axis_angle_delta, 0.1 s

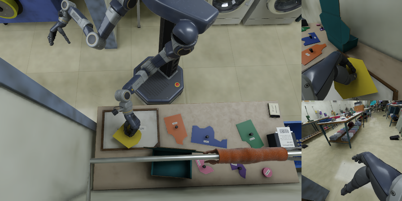R 499 -463 100, 44 55 -71, 78 -62 0, 96, tips 15 -12 123, 21 106 124, 4 106 125, -13 107 122, -28 104 102. L 585 302 74, 64 15 -76, 23 -97 0, 4, tips 15 -32 124, 16 -58 126, 7 -44 65, -10 -42 58, -22 -41 52. Base. Camera 593 498 1133, -22 -22 -95, -71 70 0

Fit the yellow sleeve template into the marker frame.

right position: 0.0 0.0 0.0
left position: -0.3 0.5 -0.2; rotation: 0.01 0.01 1.00 9.0; gripper: 0.0; thumb: 0.1 -0.7 -0.1; index: 0.1 0.7 -0.2; middle: 0.0 0.0 0.0; ring: 0.0 0.1 0.1; little: 0.1 0.1 0.1
base: 0.0 0.0 0.0
